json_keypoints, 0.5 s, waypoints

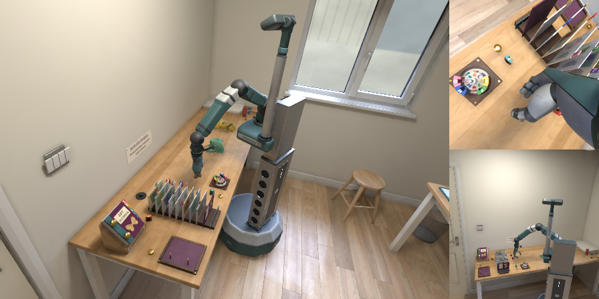R 127 524 107, 30 -53 -79, -40 69 -61, 38, tips 15 20 125, 21 73 125, 4 73 125. Base. Camera -641 1326 967, 51 -67 -53, -76 -65 9
{"arm": {"points": [91.0, 587.5, 201.8, 138.2, 503.5, 124.5, 115.1, 543.5, 88.9], "thumb": [15.0, 20.0, 124.8], "index": [21.1, 73.3, 125.3], "middle": [4.2, 73.4, 125.4]}, "base": [0.0, 0.0, 0.000]}

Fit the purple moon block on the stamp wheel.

{"arm": {"points": [95.2, 593.0, 195.9, 184.4, 565.0, 115.3, 142.2, 587.3, 81.9], "thumb": [15.2, 19.7, 124.8], "index": [21.0, 72.6, 125.2], "middle": [4.3, 73.1, 125.4]}, "base": [0.2, 0.0, 0.001]}
